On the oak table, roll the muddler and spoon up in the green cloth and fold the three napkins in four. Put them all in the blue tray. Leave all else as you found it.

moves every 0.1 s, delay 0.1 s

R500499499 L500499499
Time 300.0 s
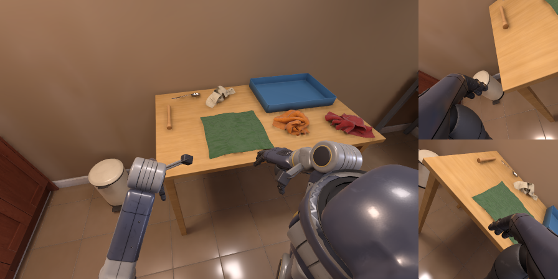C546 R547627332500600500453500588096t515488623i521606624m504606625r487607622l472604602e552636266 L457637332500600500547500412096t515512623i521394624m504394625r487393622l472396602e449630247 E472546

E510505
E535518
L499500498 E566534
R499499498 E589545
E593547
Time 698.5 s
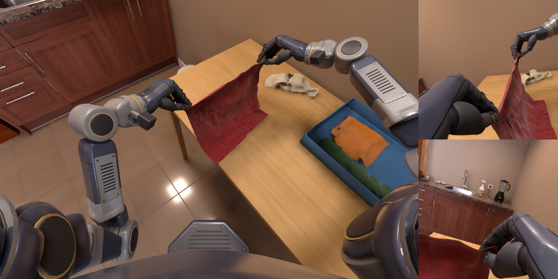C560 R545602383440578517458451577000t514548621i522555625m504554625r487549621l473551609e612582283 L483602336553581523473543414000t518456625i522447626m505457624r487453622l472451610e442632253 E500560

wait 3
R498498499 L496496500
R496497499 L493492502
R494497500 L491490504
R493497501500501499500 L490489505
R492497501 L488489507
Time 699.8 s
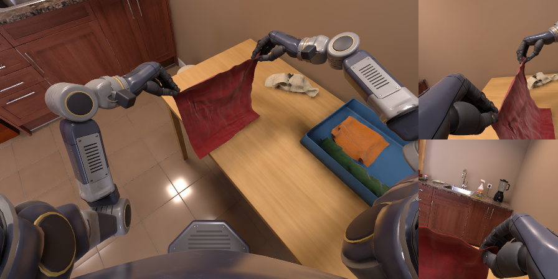C560 R540601386441579518459452578000t514548621i522555625m504554625r487549621l473551609e611580286 L475595343553581523473543414000t518456625i522447626m505457624r487453622l472451610e436629265 E500560

R492507509 L491508511500498501500
R492510510501502500500 L491510512500497501500
R492510510501502500500 L491511511501497501500
R493510509501502500500 L492510510501497501500
R494508507 L494508507
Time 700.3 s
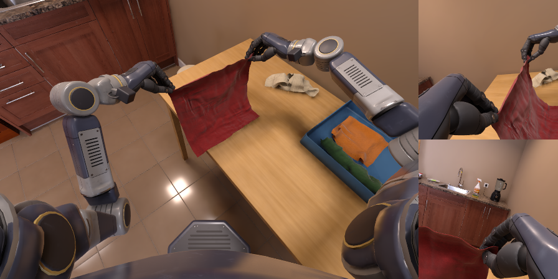C560 R536606392442579521462451578000t514548621i522555625m504554625r487549621l473551609e607581290 L470600350551582526476542413000t518456625i522447626m505457624r487453622l472451610e436629265 E500560

R496505504501501499500 L497506504500498500500
R498502501 L498503501
hold
hold
hold
hold
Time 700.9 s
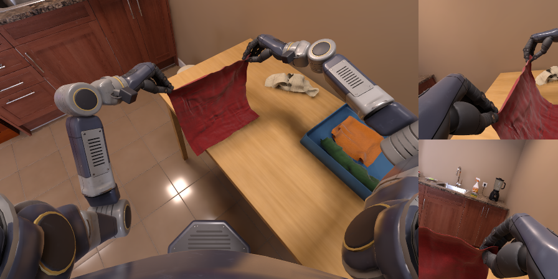C560 R534608394443579523462450578000t514548621i522555625m504554625r487549621l473551609e605583292 L469602352550582527478542412000t518456625i522447626m505457624r487453622l472451610e436629264 E500560

hold
R500499499
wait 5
Le506500502
hold
R497504503 L497505503e506500500
R494510507501501500500 L494511507500498501500e505501498
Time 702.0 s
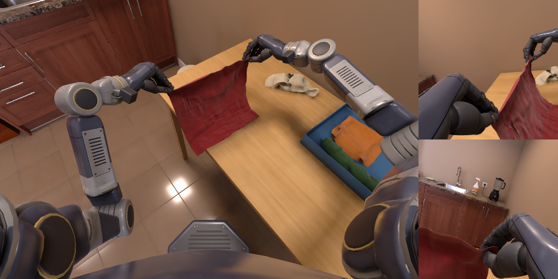C560 R534608394443579523463450578000t514548621i522555625m504554625r487549621l473551609e605583292 L469602352550582527478542412000t518456625i522447626m505457624r487453622l472451610e438629265 E500560

R490516511502502499500 L491516511500497501500
R489519514502503499500 L488520514501497501500
R488519514501503499500 L488520514501497502500
R489518514501503499500 L489519513500496502500
R490517513502503499500e481508510 L490518512500496501500
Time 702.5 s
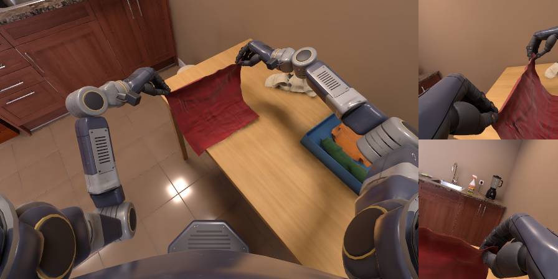C560 R529618402445579527465449579000t514548621i522555625m504554625r487549621l473551609e597588296 L463612360547583529481542411000t518456625i522447626m505457624r487453622l472451610e440630262 E500560

R490517512502503499500e482507509 L491517511501497501500
R491516511 L491516510501497502500
R491515511501502499500 L490516510
R492514510502503499500 L492514510500498501500
R493513507 L493512508500497501500
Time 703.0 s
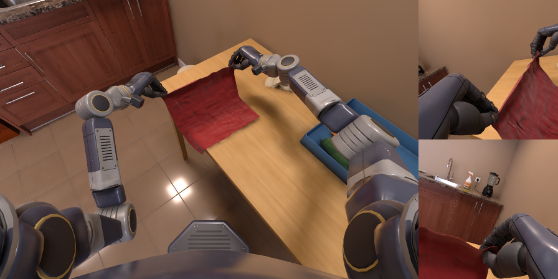C560 R524628409447579531468448579000t514548621i522555625m504554625r487549621l473551609e587593301 L458622367543584532484542411000t518456625i522447626m505457624r487453622l472451610e440630262 E500560

R496509503501502499500 L497509503501497501500
R500505500 L500506498501497501500
R503502495501500499500 L504504493500498501500
R506501491 L507502489500498501500
R510501488500499498500 L510501485500498501500
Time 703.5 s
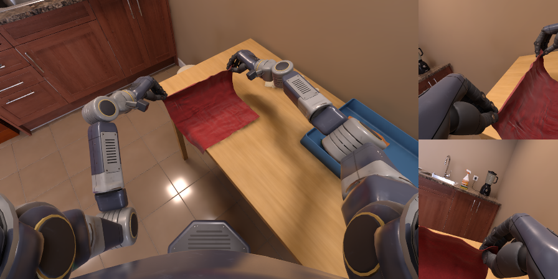C560 R523632410449579533468447579000t514548621i522555625m504554625r487549621l473551609e583596301 L458627367541585534488542410000t518456625i522447626m505457624r487453622l472451610e441631259 E500560

R512501486 L513501483500498501500
R513501484500499499500 L514502481500498501500
R513501482500498498500e516500489 L515502479500498501500
R513501483500498498500e515499489 L515502479500498501500
R513502484500498499500e512501489 L514503479500498501500
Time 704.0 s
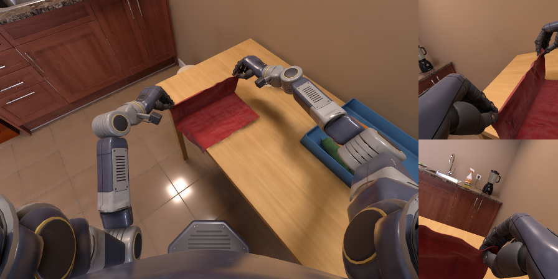C560 R530633402451581532465448578000t514548621i522555625m504554625r487549621l473551609e591597295 L466628358537585536491542410000t518456625i522447626m505457624r487453622l472451610e445632249 E500560

R513504484500498499500 L514505480501498501500
R513505484500498499500 L514507481501498502500
R513508483499497499500 L514510480501498502500
R513510483499497498500 L514512479501497502500
R513511484500497498500 L514514480501497502500
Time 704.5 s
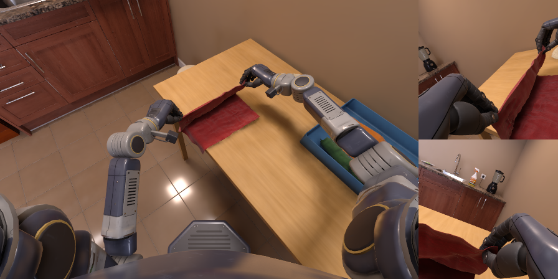C560 R537637394451582529460449577000t514548621i522555625m504554625r487549621l473551609e597599288 L474632347533586539493543410000t518456625i522447626m505457624r487453622l472451610e448632235 E500560

R513512485500497499500 L512515481502497501500
R512512486500497499500 L511515483502497501500
R510513488501498499500 L510516485502497502500
R510514489501498499500 L509519486502496502500
R509516489501498498500e500506492 L508521487501496502500
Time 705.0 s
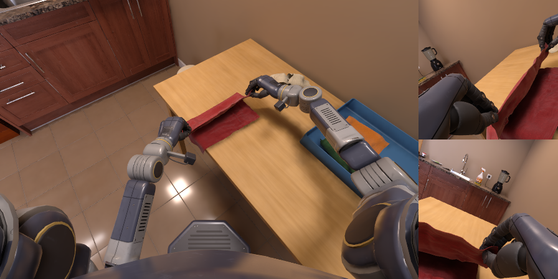C560 R543645386452583528456449574000t514548621i522555625m504554625r487549621l473551609e598604281 L481641338528585544497546411000t518456625i522447626m505457624r487453622l472451610e450628220 E500560

R509517489 L508523487501496502500
R509518490501499499500 L507524488502495502500
R508516491502498499500 L507523489502496501500
R507514492 L506520491501497501500
R505510495501499499500 L503515493501497501500
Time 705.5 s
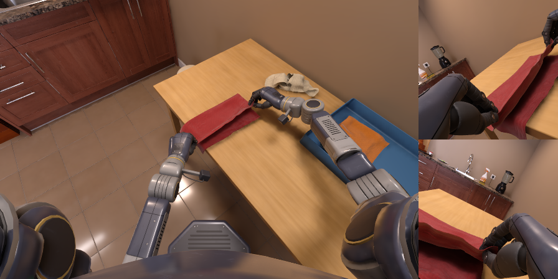C560 R547654381453583528452449571000t514548621i522555625m504554625r487549621l473551609e597609276 L486653333522585548502549413000t518456625i522447626m505457624r487453622l472451610e457622209 E500560

R503507497 L501510495
R501503498 L499506497
L497502499500499500500
L497501499
hold
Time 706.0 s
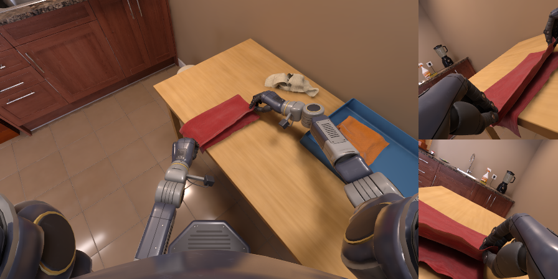C560 R548657380453584528451449571000t514548621i522555625m504554625r487549621l473551609e595611274 L487657331521584550504550414000t518456625i522447626m505457624r487453622l472451610e462620207 E500560

hold
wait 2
Le494503502
Le488504503
L497500500e487504504
Le487504504
